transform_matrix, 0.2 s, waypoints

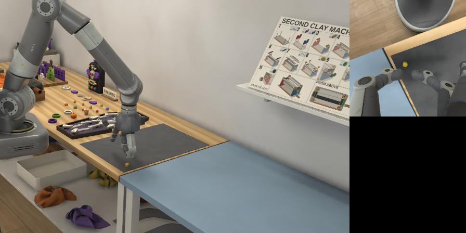R 423 -228 50, 0 0 -100, 19 98 0, 16, tips 0 -21 158, 30 124 157, 0 19 160, -30 125 157. Base. Camera -275 -1666 786, 50 80 -34, 86 -51 7
matrix: -0.982 0.190 0.001 0.423 0.190 0.982 -0.002 -0.228 -0.001 -0.002 -1.000 0.050; gripper: 0.016; thumb: 0.000 -0.021 0.158; index: 0.030 0.124 0.157; middle: 0.000 0.019 0.160; ring: -0.030 0.125 0.157
base: 0.000 0.000 0.000

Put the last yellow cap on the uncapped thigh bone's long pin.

matrix: -0.982 0.190 0.001 0.423 0.190 0.982 -0.002 -0.231 -0.001 -0.002 -1.000 0.038; gripper: 0.017; index: 0.030 0.125 0.157; middle: 0.000 0.019 0.161
